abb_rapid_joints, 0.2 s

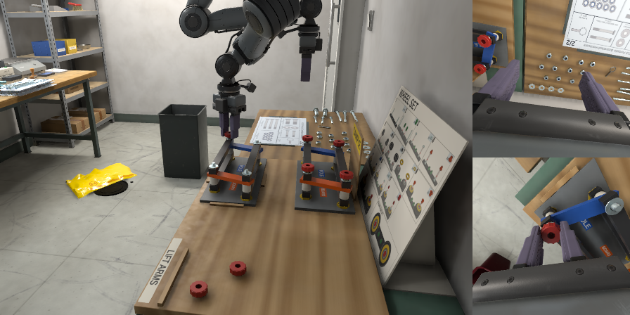R joints 34 -9 -118 80 -64 -51 -59, 71 80 895, 0 -1 -100, 87 -49 0, 29. L joints -24 0 2 125 2 -101 -5, 292 262 1049, 0 0 -100, 0 100 0, 94. Torso joints 697. Base. Camera 298 -998 1267, -17 91 -38, 98 19 -1
T_ROB_R: MoveAbsJ [34.5,-8.8,-117.9,80.5,-63.7,-51.0,-59.3], vmax, fine, tool0;
T_ROB_R: g_MoveTo 28.8;
T_ROB_L: MoveAbsJ [-23.7,-0.4,2.2,125.2,2.5,-101.5,-4.6], vmax, fine, tool0;
T_ROB_L: g_MoveTo 94.0;
Set_torso [696.7];
Set_base [0.0,0.0,0.0];

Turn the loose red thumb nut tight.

T_ROB_R: MoveAbsJ [31.0,-5.9,-113.3,80.9,-63.0,-55.5,-48.0], vmax, fine, tool0;
T_ROB_R: g_MoveTo 20.1;
T_ROB_L: MoveAbsJ [-23.7,-0.4,2.3,125.2,2.5,-101.5,-4.7], vmax, fine, tool0;
Set_base [0.0,0.1,0.0];
